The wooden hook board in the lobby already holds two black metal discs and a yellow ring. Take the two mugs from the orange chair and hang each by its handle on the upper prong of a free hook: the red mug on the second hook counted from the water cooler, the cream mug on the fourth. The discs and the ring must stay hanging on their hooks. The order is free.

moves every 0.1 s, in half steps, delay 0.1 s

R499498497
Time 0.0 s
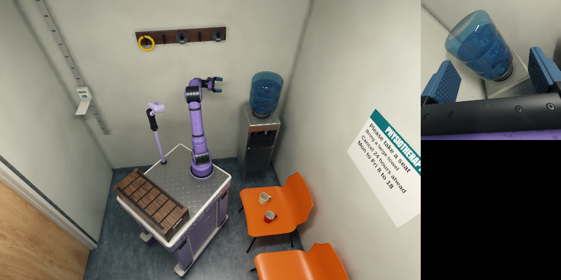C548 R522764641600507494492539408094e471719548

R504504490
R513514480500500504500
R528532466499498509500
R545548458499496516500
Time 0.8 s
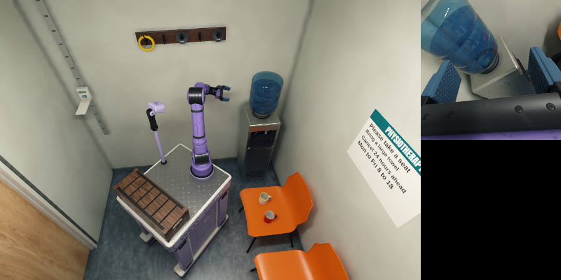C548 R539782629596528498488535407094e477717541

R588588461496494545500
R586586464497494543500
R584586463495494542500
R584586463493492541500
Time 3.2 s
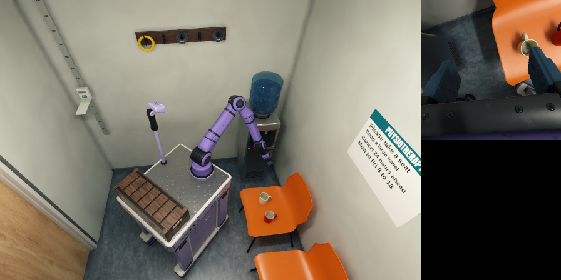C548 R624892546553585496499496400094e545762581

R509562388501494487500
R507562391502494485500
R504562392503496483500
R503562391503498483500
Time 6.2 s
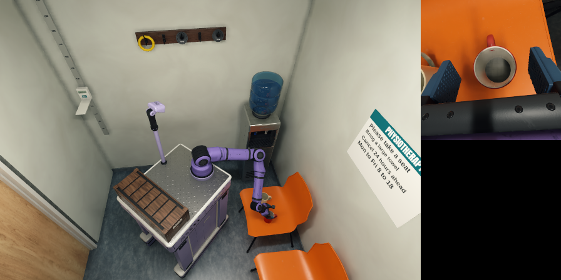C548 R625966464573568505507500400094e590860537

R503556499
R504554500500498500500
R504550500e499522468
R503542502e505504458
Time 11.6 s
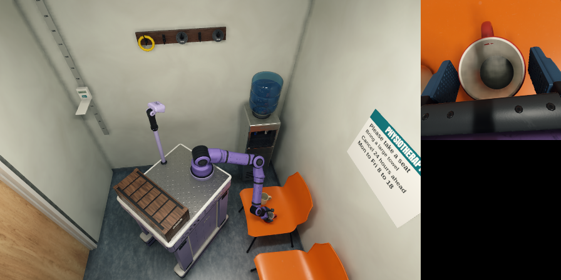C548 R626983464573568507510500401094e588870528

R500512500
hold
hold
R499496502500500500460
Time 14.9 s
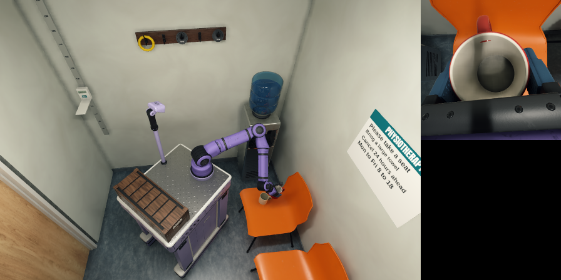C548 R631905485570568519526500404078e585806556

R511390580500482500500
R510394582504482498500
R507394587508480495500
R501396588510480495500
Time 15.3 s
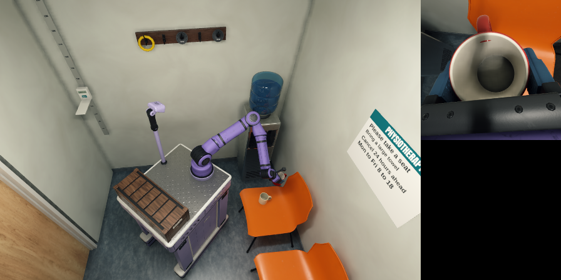C548 R634882502567568529539501408078e573785566

R499396589514480497500
R495398591515480498500e433422517
R490400591515478498500
R486400597517478496500
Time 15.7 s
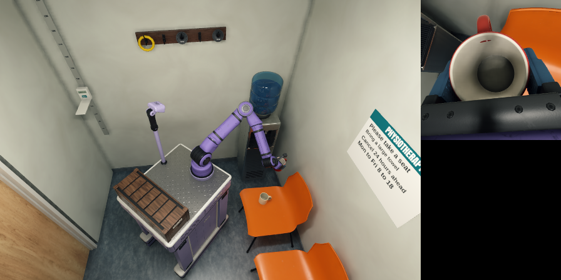C548 R634860521563564544552508415078e559767570

R483400595518478497500
R475404596520476498500e429434496
R471402595520476498500
R466406595521478501500
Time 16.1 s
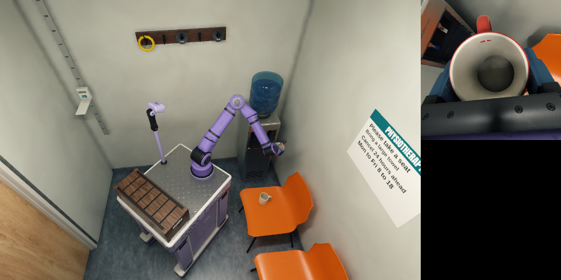C548 R630840542555556562566517427078e543751571

R463406593521476501500
R459406592522476502500e435450480
R453404593524476503500
R450408591523476505500
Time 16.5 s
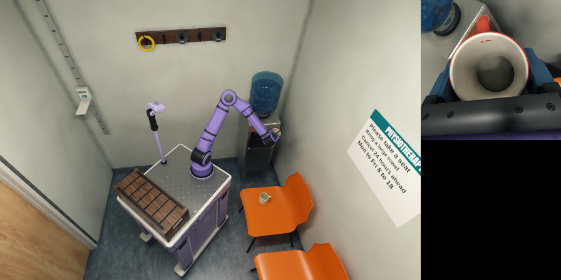C548 R623820563542546578577528442078e527738567

R446410586523476505500
R441408586523476505500e443462467
R438408584524476508500e445466468
R433408583522476509500e450468464
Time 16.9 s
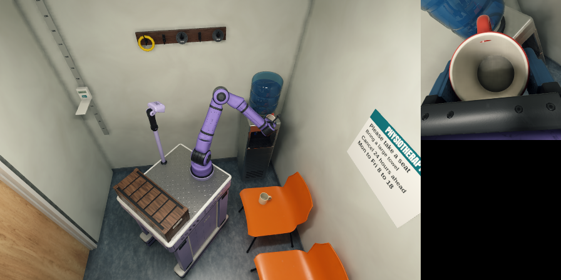C548 R611801582525533591584539462078e514729559

R430408581522476509500
R427408579522476509500
R424410573523476512500
R420410570522476514500
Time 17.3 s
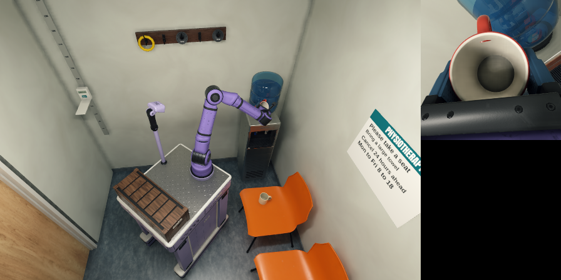C548 R597782600507519598585550484078e502722550

R420410568520476513500
R416408566520476513500
R417412561521478516500e472488466
R415410560520478517500e473490469
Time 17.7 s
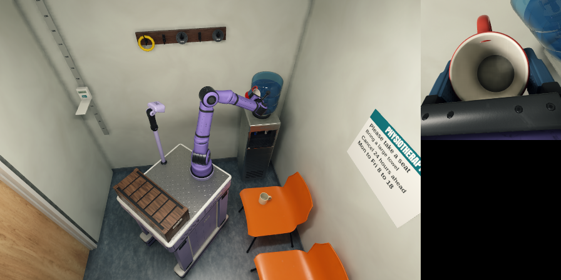C548 R580763615488504599580559507078e495717540

R412412558518478516500
R409410554517480515500
R408410553515480517500
R408412549514480518500
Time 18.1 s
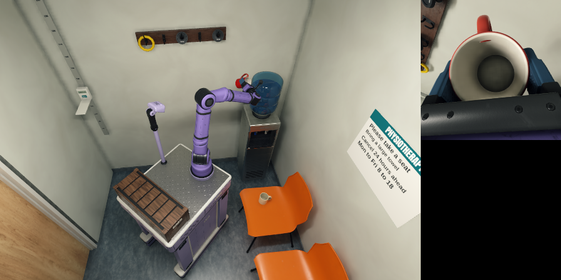C548 R561744628472489595570566528078e490715532

R410412545513480517500
R407410543514482516500
R404410544512482515500
R406410540511482516500
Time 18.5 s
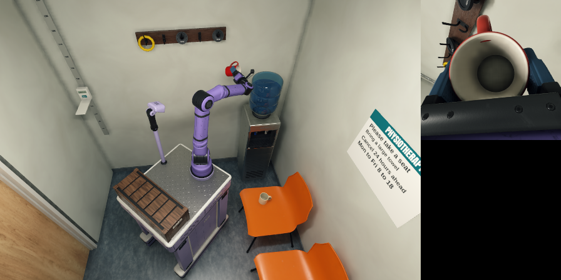C548 R542726638461476589556571544078e487714525

R407412539510484518500
R407412536509486515500
R404412532508486514500
R403410534508486514500
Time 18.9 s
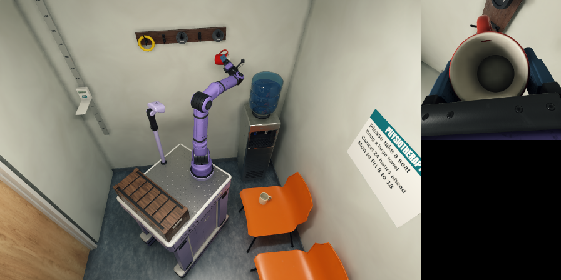C548 R522707647454465581541573555078e485713522

R405412535506486513500
R405412535506488513500
R410414531505490510500
R419424532503494507500
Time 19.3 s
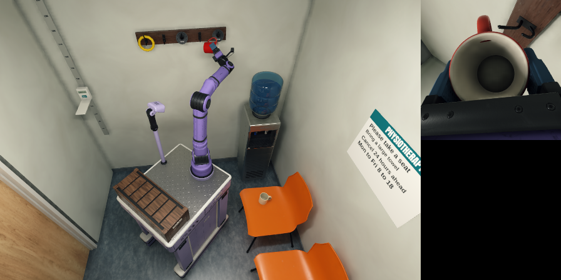C548 R502688655450457575528574561078e483713523

R433438531
R454458528502500501500
R475476522
R490488512
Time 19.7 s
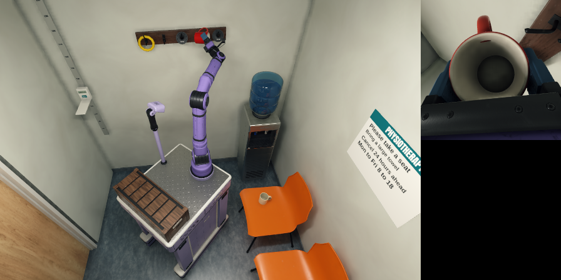C548 R487675662449454573524574563078e481714528

R494494501
hold
hold
hold
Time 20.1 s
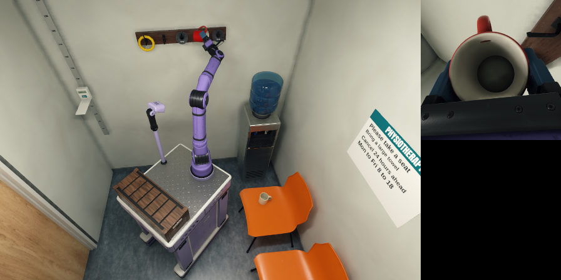C548 R486674664449454573524574563078e481714530

hold
R499496494
hold
R499498494
R498498496
hold
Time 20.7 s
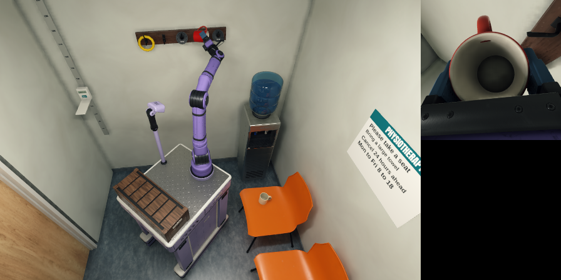C548 R486674664449454573524574563078e481714530

hold
R490502508
R484510521
R477518533e484506533
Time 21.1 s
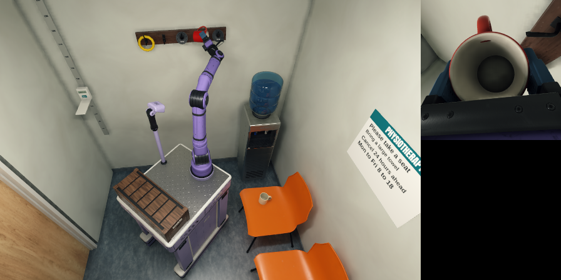C548 R485675665449454573524574563078e481714530

R474522538
R472522537
R481522533501500503500
R487522528
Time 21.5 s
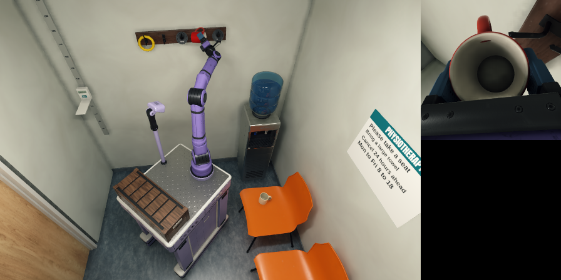C548 R481680674449454573524574563078e478716537

R493522522
R497520517
R495520516501502498500
R495520516500506493500
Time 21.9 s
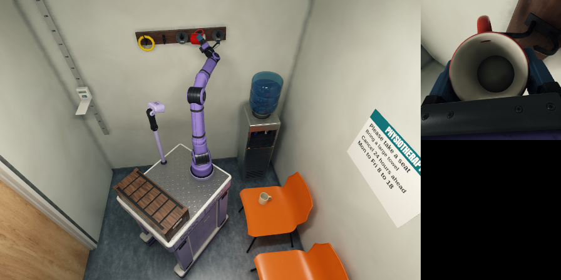C548 R479686679449454573523574563078e476717543

R497520517499510487500
R498520515499516483500
R496522514498518480500
R496522510499514483500
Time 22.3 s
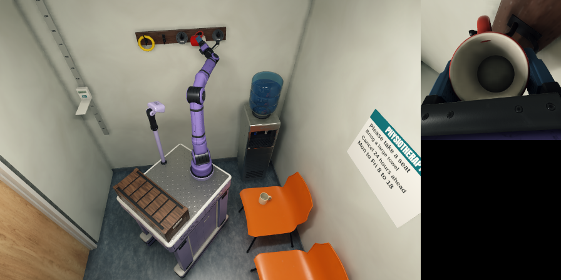C548 R479691683452460578537571560078e476718544

R497520505500510488500
R497512501500506493500
hold
hold
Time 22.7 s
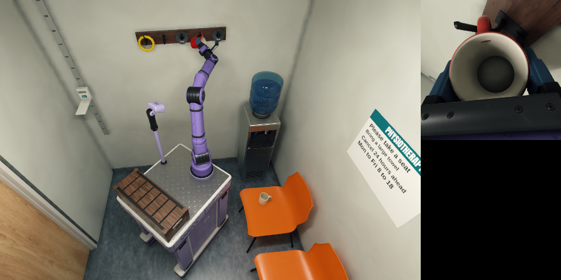C548 R479695685454465581547568556078e475717544

hold
R499496497500500500516
hold
R498498499
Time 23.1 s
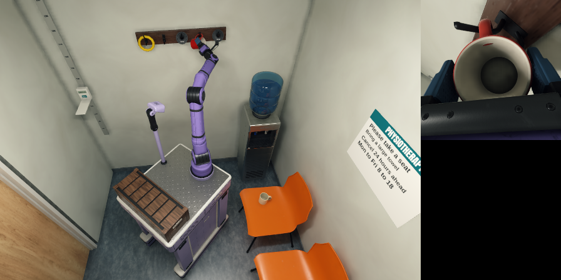C548 R479695685453465581547568557094e475717544

hold
hold
hold
R506504483
R514510466
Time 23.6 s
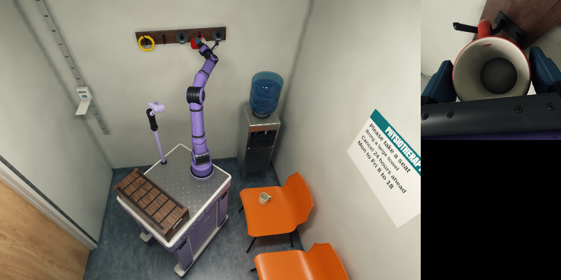C548 R479695685453465581547568556094e475717544

R525516449
R534526441
R549542437501502498500
R564562439499504497500
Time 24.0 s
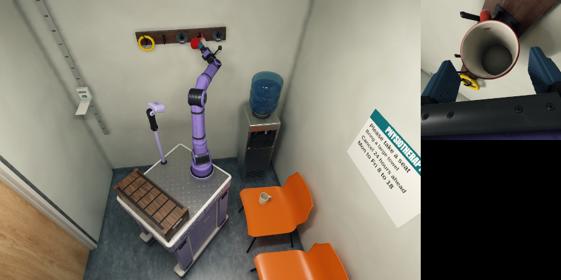C548 R486700674454464581547568556094e478715535

R572576449496506495500
R579584457494510491500
R583590465492512490500
R584590468492512490500
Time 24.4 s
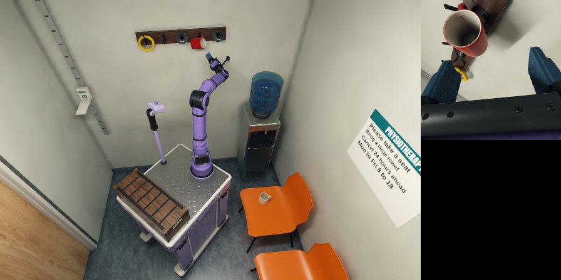C548 R502718664458469585553567551094e482714528

R586594472490514489500
R584592472489516488500
R584592475487518487500
R585592473487518487500
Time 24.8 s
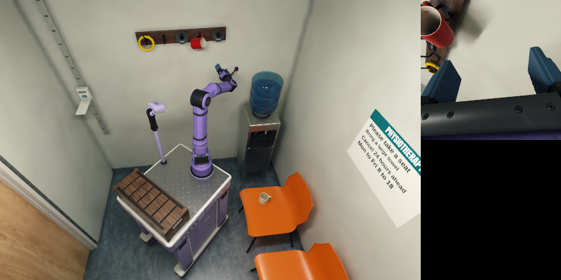C548 R521738658465479591564566540094e484714530

R584592472487518487500e502508539
R586592472487520487500
R583592474485520486500
R587592470484522488500
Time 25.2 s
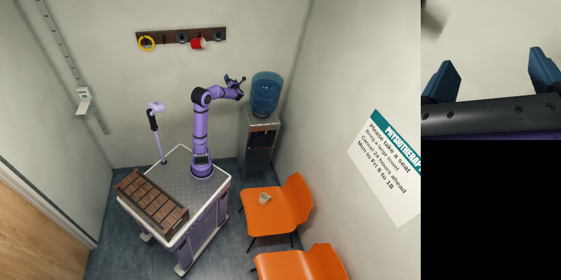C548 R540759653477491597575562524094e485716538

R586592469481522488500
R585592466481522488500
R583592465481522488500
R584592463481524488500e516526564
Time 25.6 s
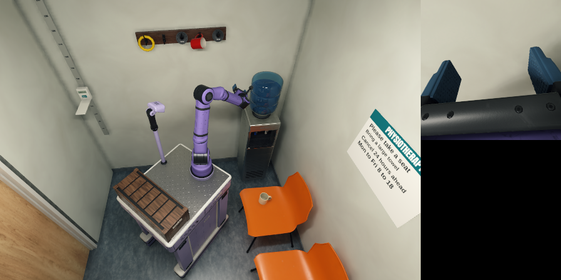C548 R559779646493505600582557503094e488719549

R584592461480524487500
R580592458479524489500
R582592452479526492500
R580592451479526492500
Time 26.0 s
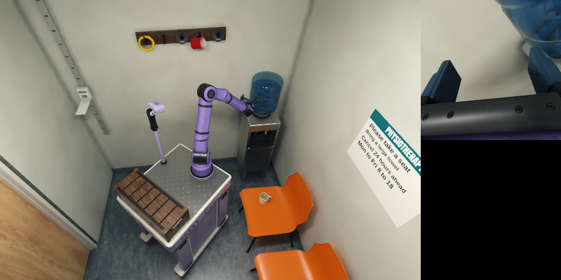C548 R578800637512520597585549480094e493725562

R580594448479524492500e530544569
R575592445478524493500e531548567
R572590441478526493500e534550562
R570592438477526495500e538554559
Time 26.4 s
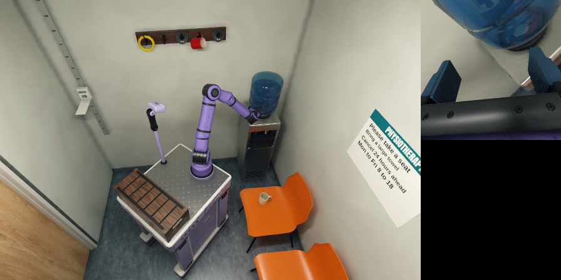C548 R595820626531534589582539457094e500734576

R567592435479526496500
R564592432479526496500
R560590427478526498500
R556590422478526498500
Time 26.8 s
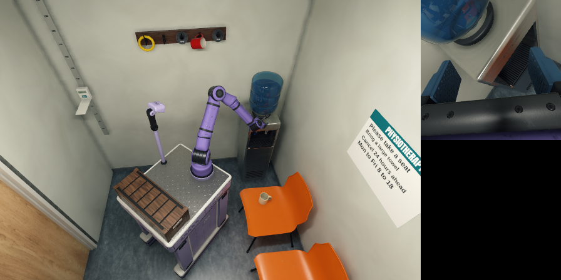C548 R610841612547546575573528437094e509747588

R551590419479524499500
R545590417481524500500e549576543
R540588414481524500500e548578540
R535588411481524500500e551578532
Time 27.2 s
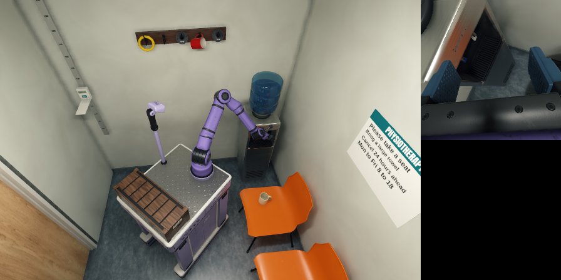C548 R621861595559556558560518422094e520761598

R530588408483524501500e552578526
R524586406485522502500e553580521
R517586405486522503500e551582516
R513586404486522503500
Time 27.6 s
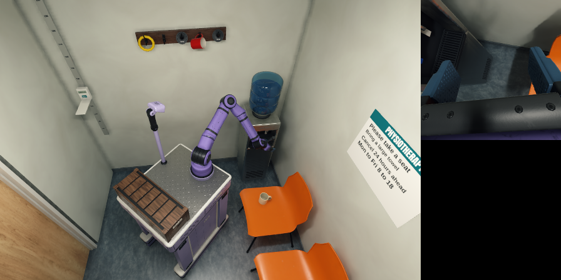C548 R628881574567563540545508411094e531778603

R506584404486520503500
R500584403489520503500
R493584401493520503500
R490584404496518502500
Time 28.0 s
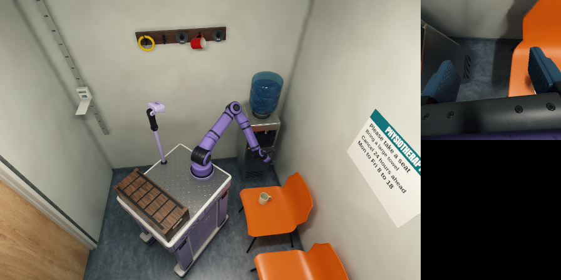C548 R629900554570567524531501405094e543797604

R486584406497516501500
R483586407498514499500
R478588411500514500500
R474590413500514500500
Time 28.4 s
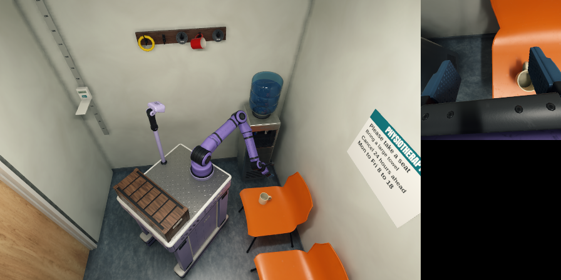C548 R626919533572568515520500402094e555817600

R471592418500514500500
R471596423500512500500
R472602433500510500500
R472604440500510500500e522600457
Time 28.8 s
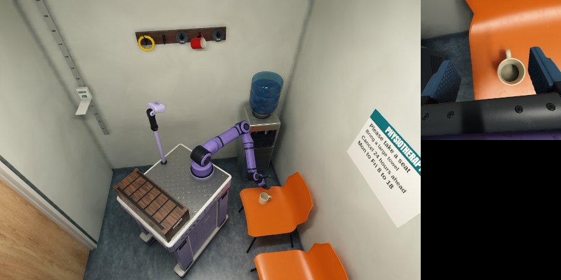C548 R621940516573568508510500401094e564838593

R479594458e513584464
R484586473500504500500e505574470
R490564486
R494542494
